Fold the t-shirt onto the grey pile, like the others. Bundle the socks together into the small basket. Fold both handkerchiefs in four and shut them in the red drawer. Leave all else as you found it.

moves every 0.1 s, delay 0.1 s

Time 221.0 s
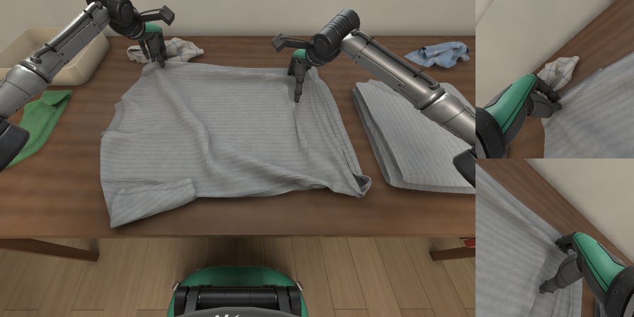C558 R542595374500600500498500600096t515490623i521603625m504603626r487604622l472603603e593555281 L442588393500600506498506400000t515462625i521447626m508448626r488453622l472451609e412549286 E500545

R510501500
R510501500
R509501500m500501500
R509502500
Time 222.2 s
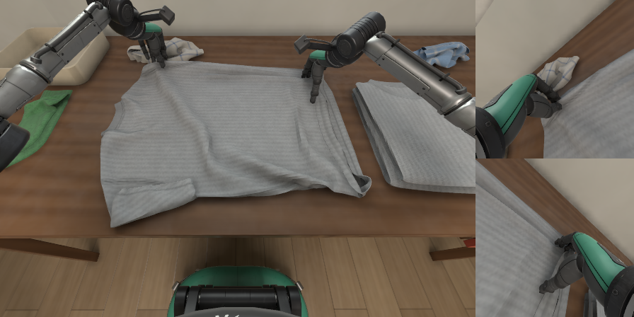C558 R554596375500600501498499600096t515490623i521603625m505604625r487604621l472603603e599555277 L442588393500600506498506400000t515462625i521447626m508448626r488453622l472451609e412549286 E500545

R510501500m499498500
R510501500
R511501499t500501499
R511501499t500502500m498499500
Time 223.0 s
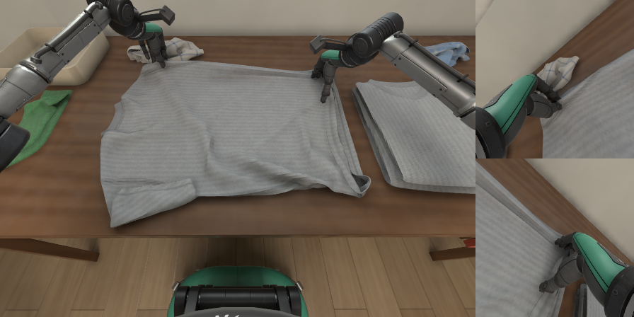C558 R562596375500600501498499600096t516493624i521604625m505604625r487604622l472603603e603554275 L442588393500600507498507400000t515462625i521447626m508448626r488453622l472451609e412549286 E500545

R510501500t499501500
R510502499m498499501
R510501499
R510501500i500501500
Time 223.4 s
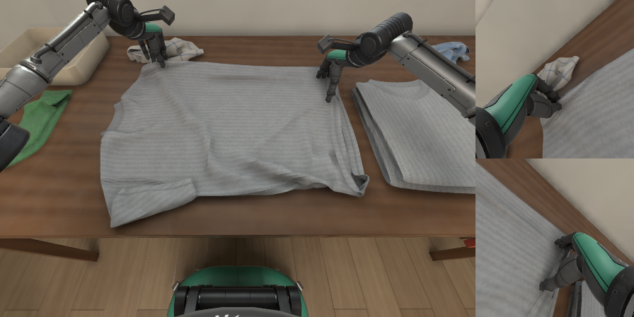C558 R565596375500600501498499600094t516494624i521603625m503603625r487604622l472603603e604554274 L442588393500600506498506400000t515462625i521447626m508448626r488453622l472451609e412549286 E500545

R511501500
R511501500t498500500m499500500
R510501500
R510501500
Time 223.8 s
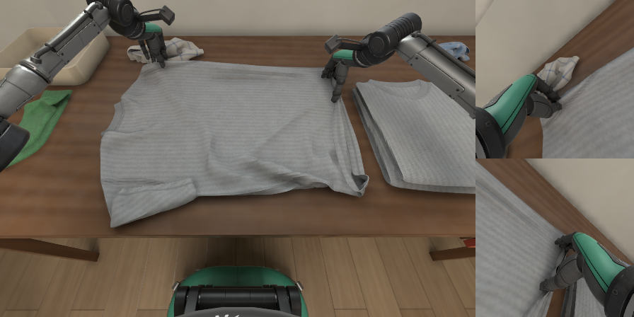C558 R569596375500600501498499600094t516494624i521604625m503603625r487604622l472603603e605553273 L442588393500600506498506400000t515462625i521447626m508448626r488453622l472451609e412549286 E500545

R510501500
R511501500m499500500
R510501500m499500500
R507501500
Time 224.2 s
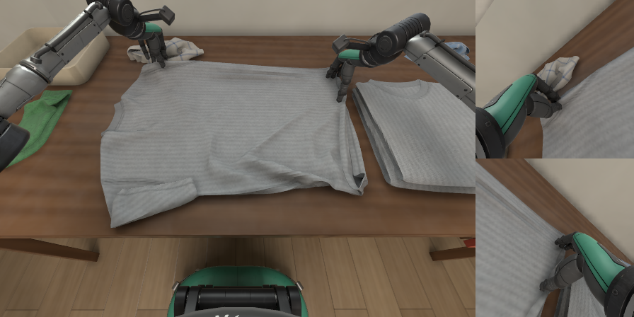C558 R573596375500600501498499600095t516494624i521604625m504604625r487604622l472603603e606553272 L442588393500600506498506400000t515462625i521447626m508448626r488453622l472451609e412549286 E500545

hold
R501501499
hold
hold
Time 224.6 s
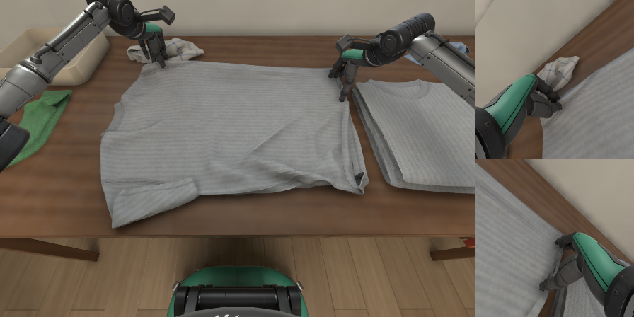C558 R575596375500600501498499600095t516494624i521604625m504604625r487604622l472603603e607553271 L442588393500600506498506400000t515462625i521447626m508448626r488453622l472451609e412549286 E500545

Rt497500499m500499500
Ri500499500
hold
Rt498500500
hold
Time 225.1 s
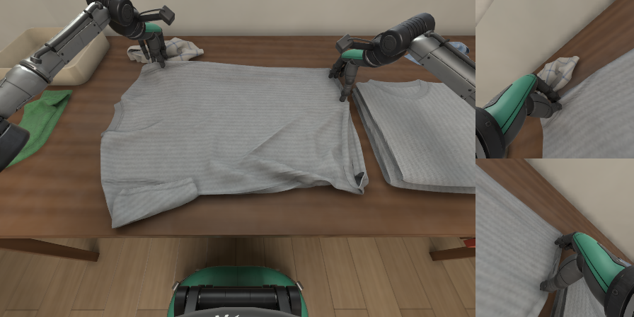C558 R575596375500600500499500600094t515494623i521603625m504604625r487604622l472603603e607553271 L442588393500600506498506400000t515462625i521447626m508448626r488453622l472451609e412549286 E500545

hold
hold
Rm500500501
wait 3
Ri500499500
Ri500497501
Ri500496501
Ri499496501m500500499
Ri499496501
Ri499496501
Ri500496501
Ri500496501
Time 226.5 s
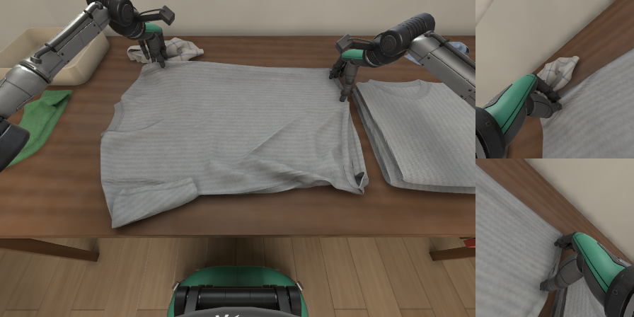C558 R575596375500600501499499600092t515495624i520599626m504604625r487604622l472603603e607553271 L442588393500600506498506400000t515462625i521447626m508448626r488453622l472451609e412549286 E500545

Ri500496501
Ri500496501m500499501
hold
Rt499500500
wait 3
Ri500499500
hold
Rm499500500
Ri501499500
hold
Rt498500500
hold
hold
Ri500498501 L497500500
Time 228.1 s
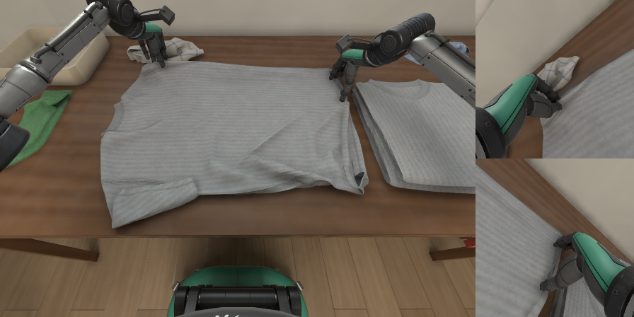C558 R575596375500600501499499600090t516495624i521596626m504604625r487604622l472603603e607553271 L442588393500600506498506400000t515462625i521447626m508448626r488453622l472451609e412549286 E500545

L495500499
Ri499497501 L493501499
Ri499498500 L493501499
Ri499499500 L493501500
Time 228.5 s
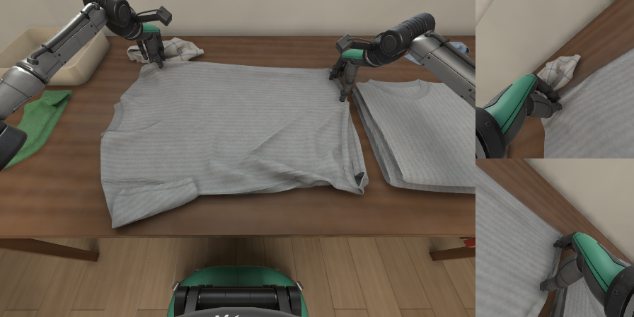C558 R575596375500600501498499600090t516495624i521595627m504604625r487604622l472603603e607553271 L440588393500600507498507400000t515462625i521447626m508448626r488453622l472451609e411549286 E500545

R501501500i500500499 L493500500
Ri500501500 L492500499
L492500499
L493501499
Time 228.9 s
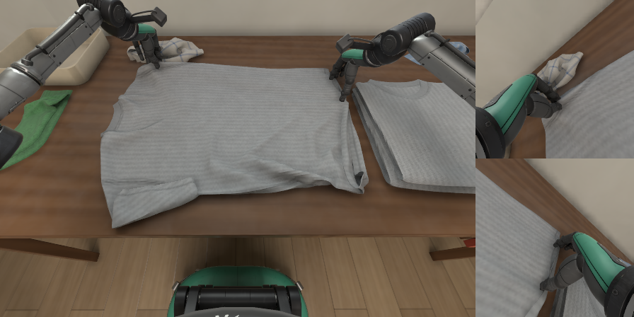C558 R575596375500600501498499600090t516495624i521596627m504604625r487604622l472603603e607553271 L437589393500600506498506400000t515462625i521447626m508448626r488453622l472451609e410549285 E500545

L492501500501500500500
L492500500
Ri499501500 L492500499e495496498
Ri499501499 L492500499e495496498
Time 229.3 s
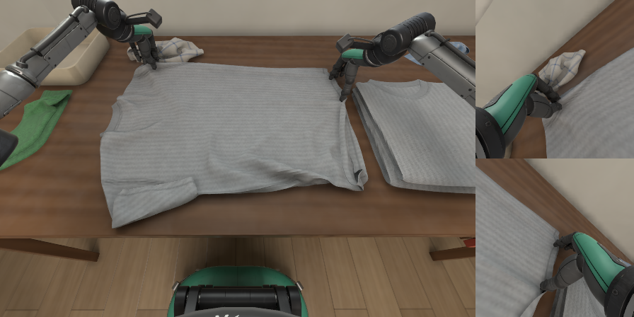C558 R575596375500600500498500600090t515495624i521597627m504604625r487604622l472603603e607553271 L435589392500600507498507400000t515462625i521447626m508448626r488453622l472451609e409550284 E500545

Ri499502499 L492499500
Rt500496500i500505499 L494500499
Rt501496500i501508498 L493500499
Rt501497500i501509498 L494501499
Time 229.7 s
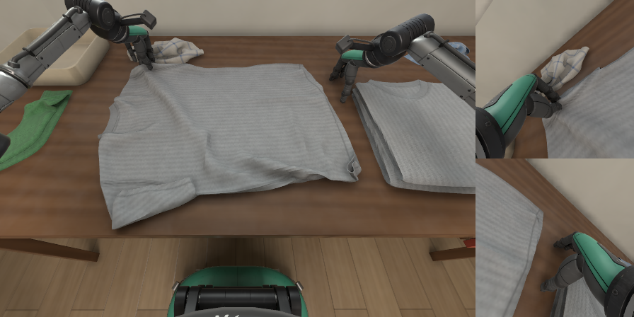C558 R575596375500600500498500600093t514492624i520597627m503604625r487604622l472603603e607553271 L431590392500600507498507400000t515462625i521447626m508448626r488453622l472451609e407549283 E500545

R499500500t501499500i501505499 L494500499
hold
hold
R500501499 L500500500
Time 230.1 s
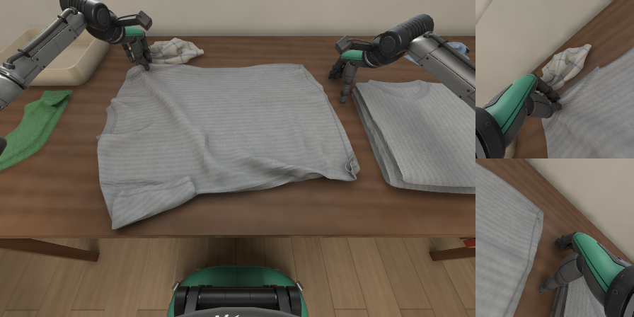C558 R575596375500600500498500600096t515490624i521604625m503604625r487604622l472603603e607553271 L429590392500600507498507400000t515462625i521447626m508448626r488453622l472451609e406549282 E500545

hold
Rm501500500
R500499500t500502501i500496501m501498500r500498500l500498501
R500492500t500508501i500490501m500492500r500492500l501494503
R499483501t500512500i500486500m500488500r500488500l501492504
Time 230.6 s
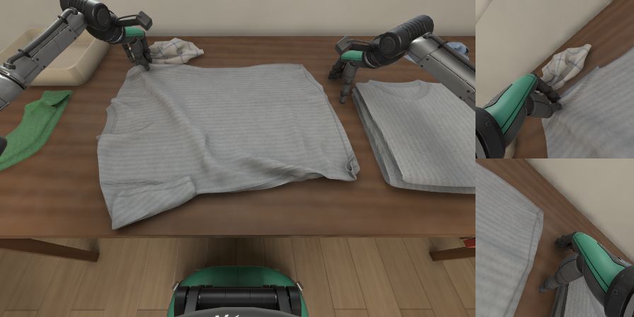C558 R575597375500600500499500600096t515491624i521603625m504604625r487604622l472602603e607553271 L429590392500600507498507400000t515462625i521447626m508448626r488453622l472451609e406549282 E500545

R497475502t500511500i500489500m500488500r500488500l500493503
R494471503i500490500m500488500r500488500l500492503
R492479506500499500500i500488500m500488500r500488500l500491502
R488490509501498500500t500502498i500489500m500488500r500488500l500488501
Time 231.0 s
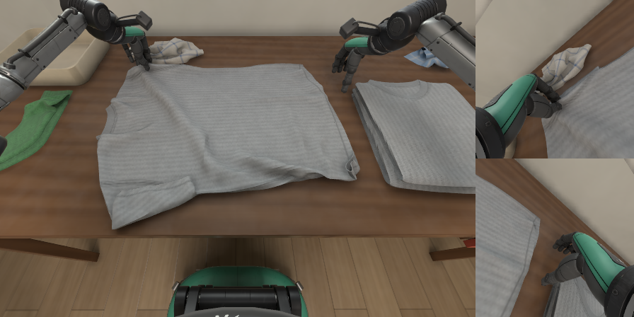C558 R574587376500600500499500600069t515504626i521588626m504589625r487589622l472593608e606550273 L429590392500600507498507400000t515462625i521447626m508448626r488453622l472451609e406549282 E500545

R482498514501498500500t500507500i500491500m500489500r500490500l500487500
R477500520502498500500t500511500m500495500r500495500l500495500
R472501524502497500500t500511500m500496500r500497500l500496500
R469500527502497500500t500505500i500499500m500499500
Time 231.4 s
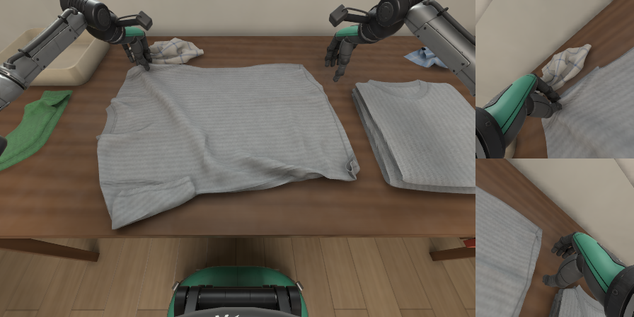C558 R566585382500600502496498600050t515510625i521575626m504576625r487576622l472578609e600550279 L429590392500600507498507400000t515462625i521447626m508448626r488453622l472451609e406549282 E500545

R468500527502498500500t500507499i500494499m500496499
R469501526502498500500t500501500i500499500m500499500
R473501523503497500500t500504500i500499500m500499500
R477502520503497500500t500501500i500503500m500501500
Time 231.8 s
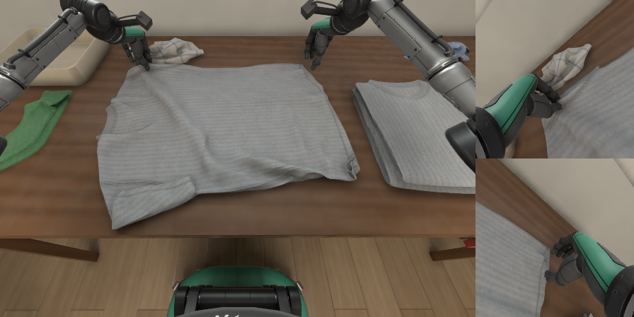C558 R553586393499600504492496600039t515518624i521571625m504573625r487575622l472577609e585549288 L429590392500600507498507400000t515462625i521447626m508448626r488453622l472451609e406549282 E500545

R485505514502498500500m500501500
R491510508502499500500
R496515504
R498518502
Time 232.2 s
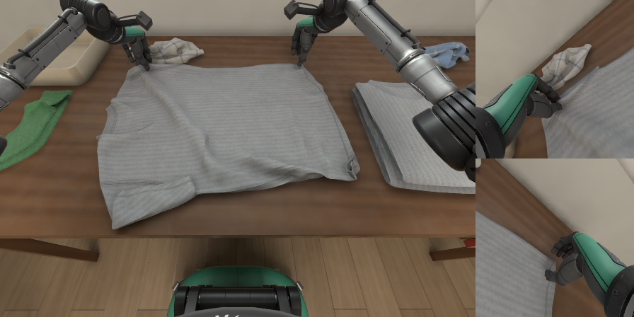C558 R546588400499600506488494599040t515519624i521574625m504574625r487575622l472577609e576547292 L429590392500600507498507400000t515462625i521447626m508448626r488453622l472451609e406549282 E500545

R500512501
hold
hold
hold
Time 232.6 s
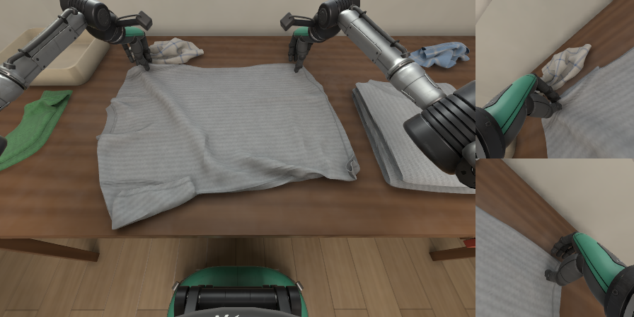C558 R545593400499600507488493599040t515519624i521574625m504574625r487575622l472577609e575549292 L429590392500600507498507400000t515462625i521447626m508448626r488453622l472451609e406549282 E500545

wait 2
R500500499
R500502499499500500500
R500504500
R500504501499500500500
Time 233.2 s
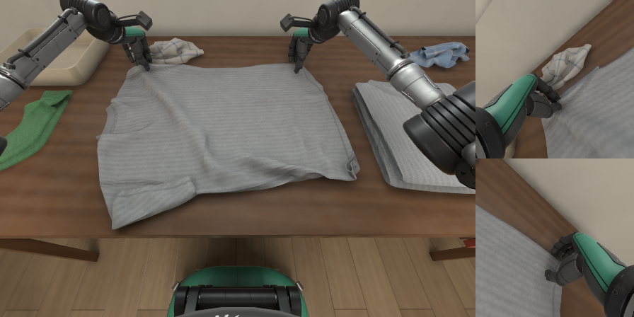C558 R545594400499600506488494599040t515519624i521574625m504574625r487575622l472577609e575549292 L429590392500600507498507400000t515462625i521447626m508448626r488453622l472451609e406549282 E500545

R500504500
R499503500499500500500
R500504500
R500504500499500499500
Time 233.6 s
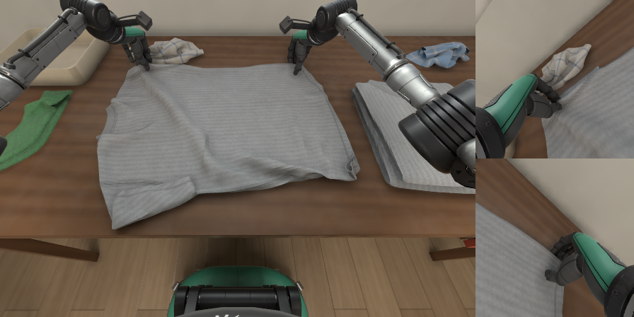C558 R545596400499600505488495599040t515519624i521574625m504574625r487575622l472577609e573549293 L429590392500600507498507400000t515462625i521447626m508448626r488453622l472451609e406549282 E500545

R500505499
R500499500500500500500
hold
hold
